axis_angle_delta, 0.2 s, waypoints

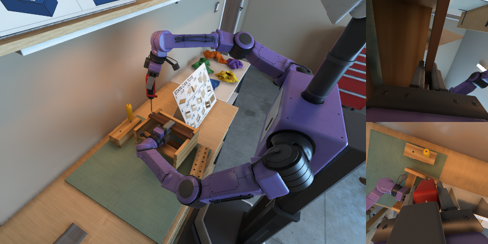R 668 -4 359, 24 12 -96, 46 -89 0, 46. L 537 2 156, -10 -99 -1, 0 -1 100, 16. Base. Camera 218 633 874, 27 -66 -70, -89 -45 9

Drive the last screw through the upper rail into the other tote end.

right position: 0.2 0.0 -0.9; rotation: -0.36 0.93 0.00 0.7; gripper: 3.6
left position: 0.2 0.0 -0.5; rotation: 0.82 -0.51 -0.25 0.4; gripper: 0.0
base: 0.0 0.0 0.0
